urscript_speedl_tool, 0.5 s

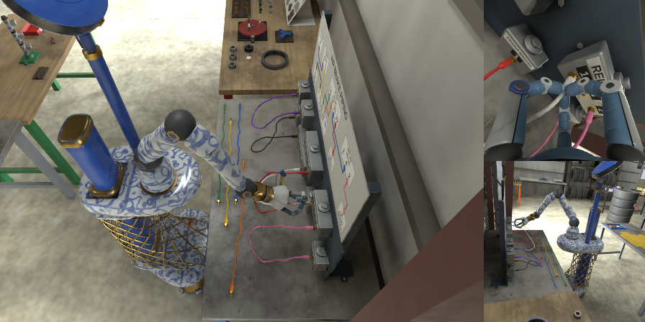R 202 1097 597, 88 48 1, 25 -44 -86, 5, tips 0 -10 133, 9 5 129, -9 5 132. Base. Camera 1305, -2 81 59, 100 3 0

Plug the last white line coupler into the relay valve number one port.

speedl(in_tool([0.000, -0.001, 0.001, 0.00, 0.00, 0.00]), a=5)
rq_move(205)
set_thumb([0.000, -0.026, 0.003])
set_index([0.018, 0.010, 0.007])
set_middle([-0.028, 0.014, 0.007])
set_base([-0.001, 0.000, 0.000])
